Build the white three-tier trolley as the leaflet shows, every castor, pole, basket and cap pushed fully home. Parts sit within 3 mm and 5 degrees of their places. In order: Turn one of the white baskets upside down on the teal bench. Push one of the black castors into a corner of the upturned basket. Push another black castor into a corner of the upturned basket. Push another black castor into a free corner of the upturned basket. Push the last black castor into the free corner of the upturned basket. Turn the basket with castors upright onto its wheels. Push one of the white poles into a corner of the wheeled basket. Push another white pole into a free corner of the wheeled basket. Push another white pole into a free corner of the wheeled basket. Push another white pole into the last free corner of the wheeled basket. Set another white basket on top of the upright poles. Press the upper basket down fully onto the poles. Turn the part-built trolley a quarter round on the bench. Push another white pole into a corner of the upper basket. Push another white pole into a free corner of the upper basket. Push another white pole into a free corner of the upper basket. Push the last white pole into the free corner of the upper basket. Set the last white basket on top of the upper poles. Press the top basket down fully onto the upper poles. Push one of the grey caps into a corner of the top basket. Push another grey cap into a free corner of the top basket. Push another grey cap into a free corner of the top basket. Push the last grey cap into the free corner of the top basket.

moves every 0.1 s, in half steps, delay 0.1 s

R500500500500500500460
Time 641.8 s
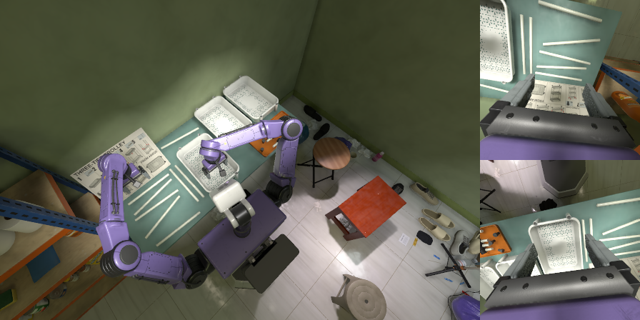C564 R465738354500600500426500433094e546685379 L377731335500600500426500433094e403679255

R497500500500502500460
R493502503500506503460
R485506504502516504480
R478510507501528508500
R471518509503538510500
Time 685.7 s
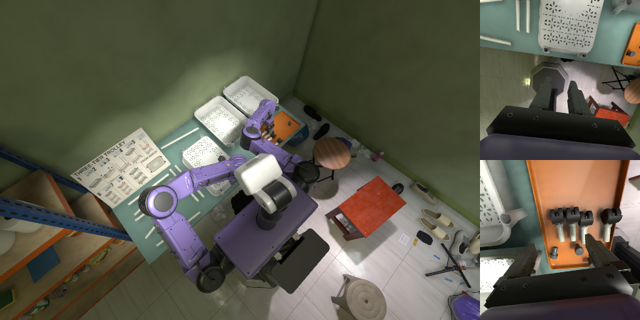C564 R532794452500600500574500433094e506706379 L487747345489599511576501565033e435652293

R529490525495500504460
R544488541491500506480
R559492559489500509500
R565498568489500509500
R560506564491500509500
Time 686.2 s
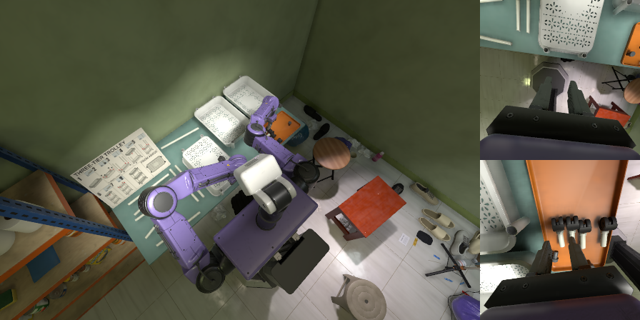C564 R536793455498600497574500433034e513706385 L487747345489599511576501565033e435652293

R550510555
R532510537
R518510523499502502500
R509508511
hold
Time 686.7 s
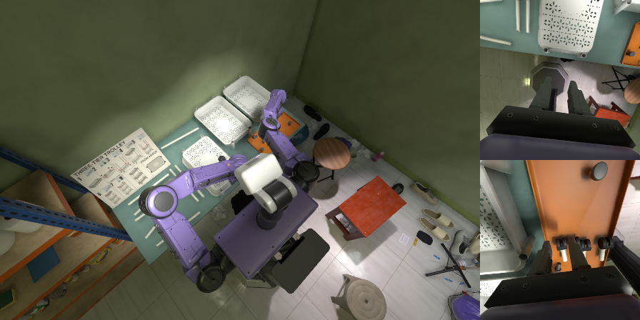C564 R545794466494599492574499433034e528710395 L487747345489599511576501565033e435652293

hold
hold
hold
hold
hold
R498512499502500501510
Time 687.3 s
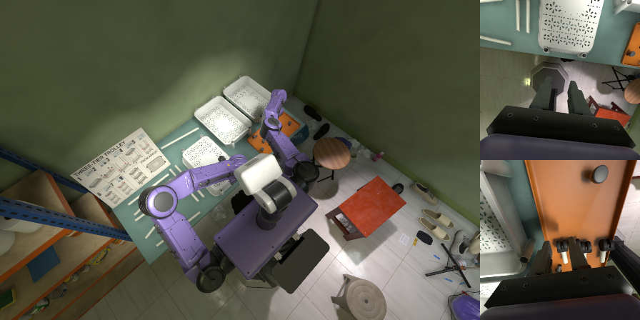C564 R546795467493599492574499433034e530711395 L487747345489599511576501565033e435652293

R498526499
R497550498
R498564496
R498570496
R500564497
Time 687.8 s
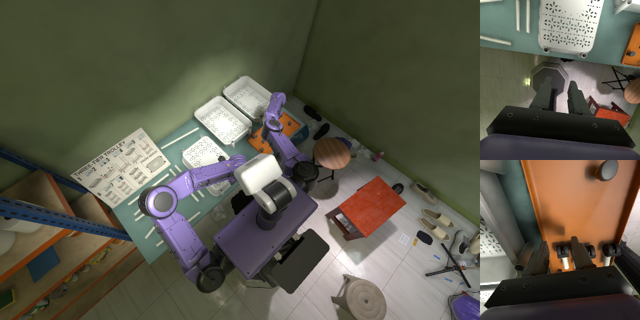C564 R546800467493599492574500433044e532715395 L487747345489599511576501565033e435652293

R496550495
R491538491
R484522484
R479512478
R475504473
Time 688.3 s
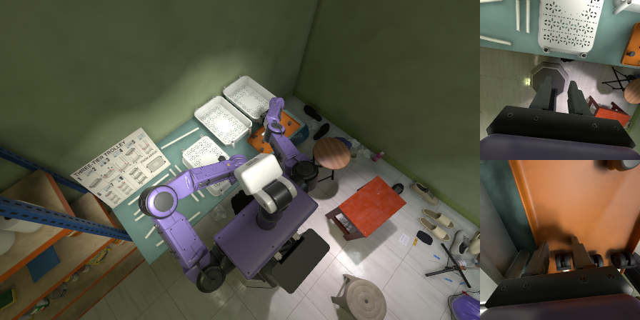C564 R545810466493599492574500433044e535720395 L487747345489599511576501565033e435652293

R472502470
R475502473
R482506477
hold
hold
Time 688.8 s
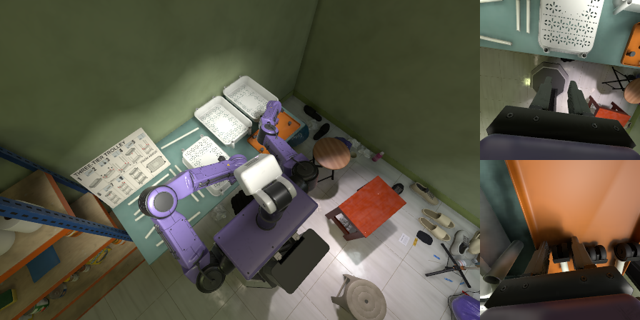C564 R540811460493599493574500433044e527719392 L487747345489599511576501565033e435652293

R497504498
hold
R497504498500500500460
R498504499500500500460
R498504499500500500470
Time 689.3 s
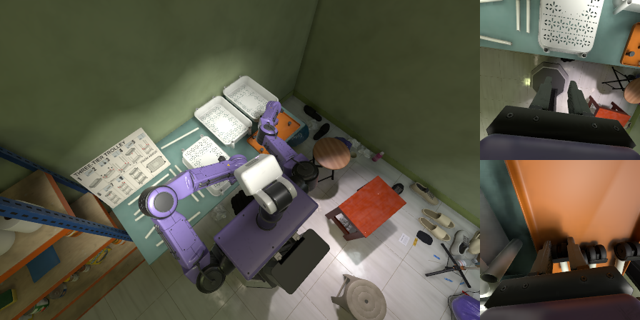C564 R540811460493600493574500433030e526719391 L487746345489599511576501565033e435652293

hold
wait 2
R498504499499500502514
hold
hold
R500504500
